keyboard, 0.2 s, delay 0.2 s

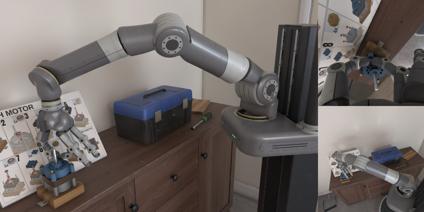R -349 442 827, 0 100 0, 97 0 -25, 4, tips 0 -15 159, 30 118 162, 0 12 162, -30 119 162. Base. Camera 555, -1 31 95, 100 3 0

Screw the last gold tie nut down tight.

> q24 z2 thumb 0 4 0 index 0 3 -2 ring 0 -1 0
